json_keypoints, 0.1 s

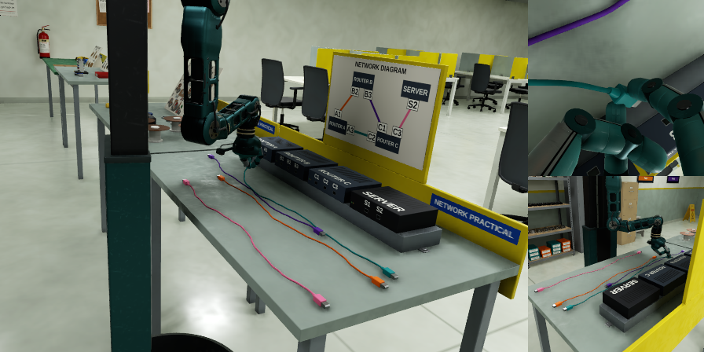R 307 258 910, 32 53 -78, 41 67 62, 22, tips 0 29 107, 18 10 157, -7 4 153. Base. Camera -152 -1222 1369, 31 90 -30, 95 -31 7
{"arm": {"points": [268.9, 194.6, 1003.7, 298.8, 244.2, 896.5, 316.1, 272.3, 922.6], "thumb": [0.0, 29.3, 106.5], "index": [17.8, 10.3, 157.0], "middle": [-7.1, 4.1, 152.8]}, "base": [0.0, 0.0, 0.000]}

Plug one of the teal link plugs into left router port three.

{"arm": {"points": [260.4, 206.9, 1008.6, 301.9, 255.2, 906.0, 316.0, 271.4, 923.0], "thumb": [0.0, 29.2, 106.6], "index": [5.4, 3.4, 152.4], "middle": [3.5, -1.9, 146.5]}}
